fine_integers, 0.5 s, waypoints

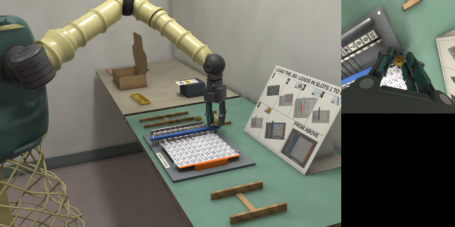R 612 -607 69, 0 -1 -100, 29 -96 0, 34. Base. Camera -598 -1501 642, 68 65 -33, 67 -74 -7
61167,-60723,6910,31036,4523,-89,3387,0,0,0

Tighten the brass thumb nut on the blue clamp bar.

61120,-60735,6969,24530,19625,-85,3390,-5,0,-5
